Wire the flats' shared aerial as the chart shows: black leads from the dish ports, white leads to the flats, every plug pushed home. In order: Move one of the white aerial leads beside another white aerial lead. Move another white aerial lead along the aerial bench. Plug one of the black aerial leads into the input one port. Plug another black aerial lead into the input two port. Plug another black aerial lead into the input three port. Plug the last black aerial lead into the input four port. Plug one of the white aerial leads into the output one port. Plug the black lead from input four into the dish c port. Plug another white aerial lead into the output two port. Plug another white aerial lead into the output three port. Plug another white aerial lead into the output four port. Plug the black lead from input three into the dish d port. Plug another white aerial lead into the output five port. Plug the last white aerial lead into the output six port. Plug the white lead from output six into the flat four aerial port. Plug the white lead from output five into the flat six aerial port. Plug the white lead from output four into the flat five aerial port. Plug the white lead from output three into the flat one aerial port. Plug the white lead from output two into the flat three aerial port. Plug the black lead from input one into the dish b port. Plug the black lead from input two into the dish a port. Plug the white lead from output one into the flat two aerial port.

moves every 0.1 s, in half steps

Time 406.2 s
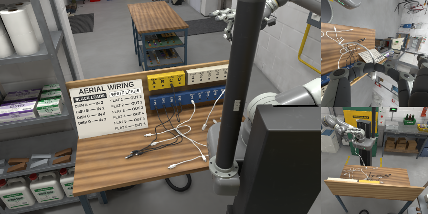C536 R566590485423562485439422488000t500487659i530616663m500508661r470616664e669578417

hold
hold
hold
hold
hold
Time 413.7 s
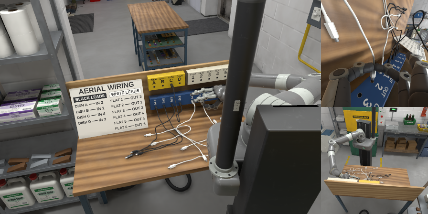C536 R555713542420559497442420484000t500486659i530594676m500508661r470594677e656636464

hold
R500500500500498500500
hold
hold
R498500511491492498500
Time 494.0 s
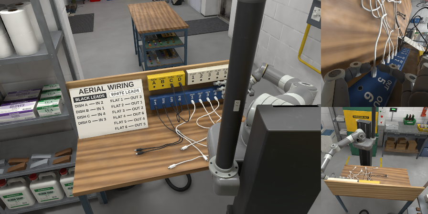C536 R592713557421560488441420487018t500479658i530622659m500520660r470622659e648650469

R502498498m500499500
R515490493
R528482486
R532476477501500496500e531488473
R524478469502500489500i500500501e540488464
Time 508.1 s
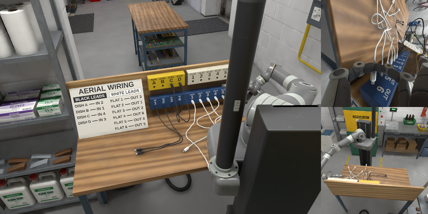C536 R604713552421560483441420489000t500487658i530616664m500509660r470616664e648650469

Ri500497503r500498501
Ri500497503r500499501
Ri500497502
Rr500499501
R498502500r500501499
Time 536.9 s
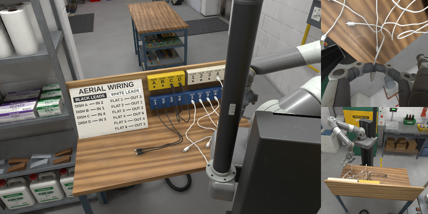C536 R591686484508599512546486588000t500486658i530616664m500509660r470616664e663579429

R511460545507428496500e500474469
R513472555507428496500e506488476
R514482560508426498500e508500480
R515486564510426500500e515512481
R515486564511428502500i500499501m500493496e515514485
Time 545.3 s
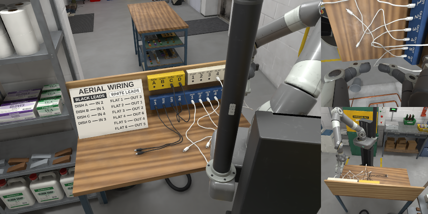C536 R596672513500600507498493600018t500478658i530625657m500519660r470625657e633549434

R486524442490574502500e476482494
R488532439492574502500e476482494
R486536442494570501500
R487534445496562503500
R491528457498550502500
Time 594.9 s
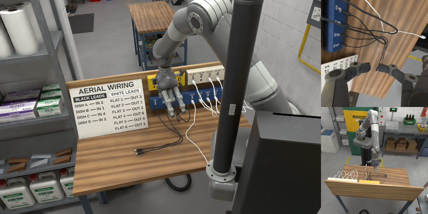C536 R498674497500600502548502412017t500479658i530624657m500519660r470624657e532546424

R430558445496472499500
R437570449496486499500
R442578454496496499500
R444582456498500498500
R446582456498500498500
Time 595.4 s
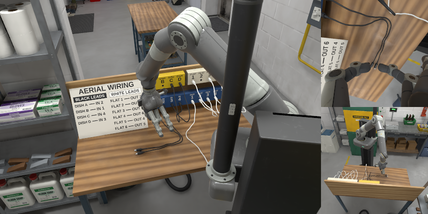C536 R481695484502600498556497417017t500479658i530624657m500519660r470624657e519558424

R447578458
R449576459498500500500
R458564465498500498500
R471546475498500500500e479532506
R483526485
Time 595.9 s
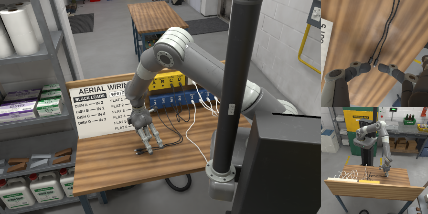C536 R469712475503600496556495417017t500479658i530624657m500519660r470624657e508571424

R495510495
hold
hold
hold
hold
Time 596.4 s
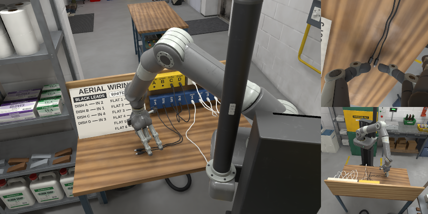C536 R469713475503600496556495417017t500479658i530624657m500519660r470624657e508572424

R500520500t500497500m500503500
R500544500
R500558502
R502560502500502500500
R502550500
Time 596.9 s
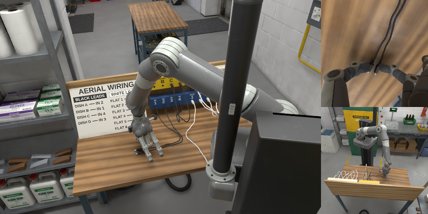C536 R469726475503600495555494417023t500476658i530624657m500522660r470624657e504580427

R500538500
R500532500
R502528500
R502514500
R500504500
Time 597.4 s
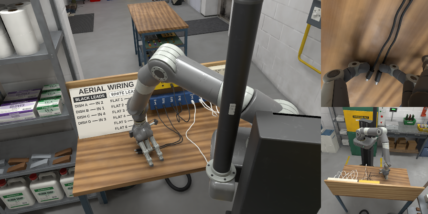C536 R469732475503600496555495417022t500476658i530624657m500521659r470624657e502585428

hold
hold
R502498500t500506500i500501500m500497502
R502496502m500496501
R502498502t500506500m500496501
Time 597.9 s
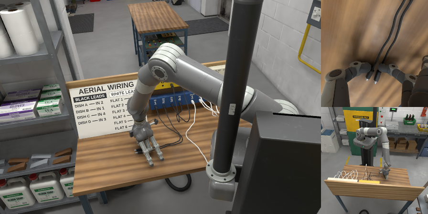C536 R469732475503600496555495417015t500480658i530625657m500519660r470624657e502585428

Rt500504500m500495500
Rt500503500m500495500
Rt500503500
Rt500503500m500496501
Rt500504500m500496501
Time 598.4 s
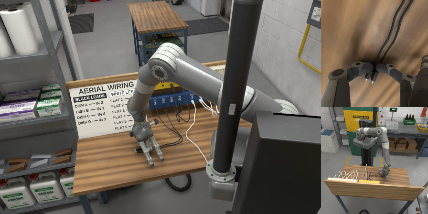C536 R469732475503600496555495417006t500484658i530625657m500513660r470624657e503585428

Rt500504500m500496501
Rt500500499m500495500
Rm500495500
Rt500500499m500499499
Rt500504498i500498502m500496497r500498501
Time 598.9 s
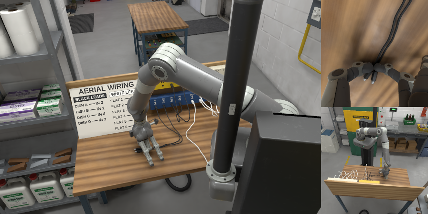C536 R469732475503600496555495417001t500484658i530625657m500509660r470624657e503585428

R500500500t500505498i500496504r500497503
R500492500r500495504
R500482500r500495504
R502470500502500502500m500496498r500497502
R502460498505500503500t500504498i500497502m500495498r500501499
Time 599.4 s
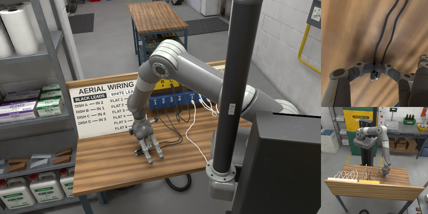C536 R469727475502600497555496417000t500487658i530621661m500508659r470614666e503582427

R500460500505500503500i500495504r500502499
R502468500505500503500i500494505m500494497r500501500
R502484500t500505497i500492506m500493496r500499501
Rt500506497i500492505m500492496r500496503
R500500500i500495503r500495503
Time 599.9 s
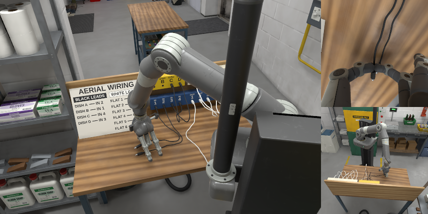C536 R469722475500600500555500417000t500487658i530610669m500508659r470613667e505576424

Ri500494504m500491496r500496503
Rt500506496i500492505r500497502
R502498502500502500500t500507496i500492505m500491495r500495503
R507486513500512502500r500497502
R515470526501526504500i500497501r500497502
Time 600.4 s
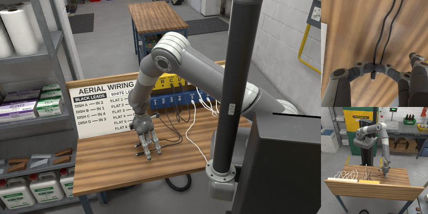C536 R470719477499600500549500413000t500487658i530602674m500508659r470607671e506575424

R526450538503544505500i500498501m500490494r500497502e525464505
R532438551504556507500t500509495i500498501m500488493r500499501
R536432558504564507500t500510494i500497501m500486492
R537430564505568505500t500511493m500484490r500501499
R537430564505570505500t500511493r500503498
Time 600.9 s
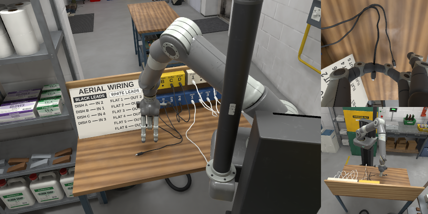C536 R480702492494600506493506400000t500487658i530597675m500508659r470605672e513564424

R539432564507572505500t500512492m500483489
R540432566507572503500m500482489r500500499
R538434566506572501500t500513492m500482488r500500499
R538434568506572501500m500481488r500499501
R540436566506572499500t500514491m500480487r500494503
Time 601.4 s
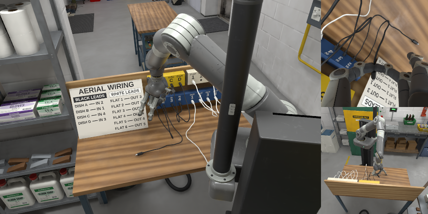C536 R491683511499599515430510430000t500488659i530597675m500508660r470608670e514561420

R538434566504570499500i500499501r500493504
R535438562504568499500i500498501r500501499
R530456557502558498500m500479486
R522478549502544498500r500510494
R513510536502526498500i500499500
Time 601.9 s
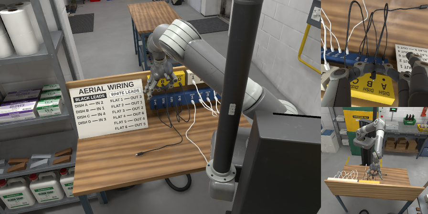C536 R499671526509598515404512476000t500488659i530595676m500508660r470603673e512566425

R503534524500510500500t500514490
R499542516
R498534513t500512493i500499501m500484490r500503498
R499518504502500500500t500508495i500497501m500489494r500502499
Rt500507496i500498501m500490495
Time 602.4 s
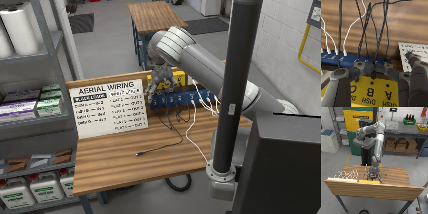C536 R499679529509598515403513478000t500488659i530593677m500508660r470605672e510572430

R500500498i500499500r500503498
Ri500502499
Rt500508495
hold
hold
Rr500499500
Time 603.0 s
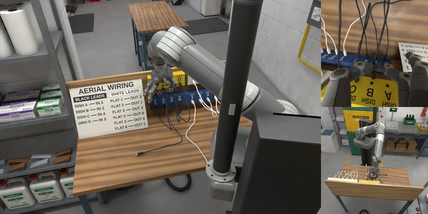C536 R499679529509598515403513478000t500488659i530594676m500508660r470607671e510572429

R501498504498502500500
R500494512496506501500r500498501
R499494516496508499500r500495503
R501498514r500494503
R498500511r500496502
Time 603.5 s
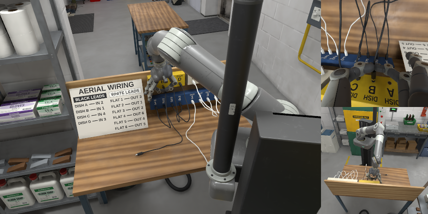C536 R499679532511599512402513482000t500488659i530594676m500508660r470602673e511575433

R498500511r500497501
R500500512502498502500r500497501
R499498515504496501500m500489494
R497496515507494503500t500510494i500501500m500487492r500496502
R497496515509494502500t500511493m500484490e504492499
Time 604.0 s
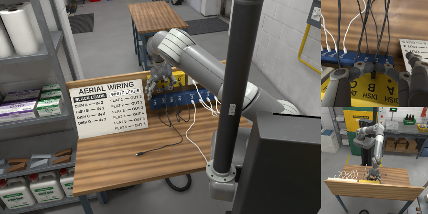C536 R498679534509598515403512479000t500488659i530594676m500508660r470597675e511575434

R498496519506496501500t500512492m500482489r500497501
R498496523t500514491m500480487
R497498525t500515490m500479486
R497498525
R495500527
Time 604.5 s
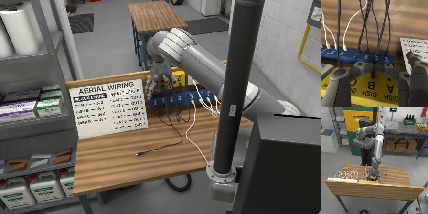C536 R498678535509598517403513478000t500488659i530595676m500508660r470594676e511575435

hold
R495498527
hold
R495498525
R496498521
R498500519
R499500515
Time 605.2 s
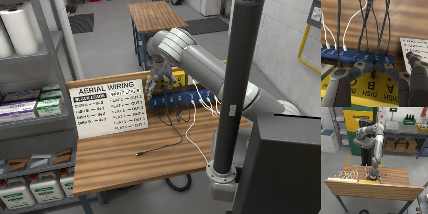C536 R498678535509598517403513478000t500488659i530595676m500508660r470594676e511575434

hold
hold
R501500504
R503500495
R505500485498502500500
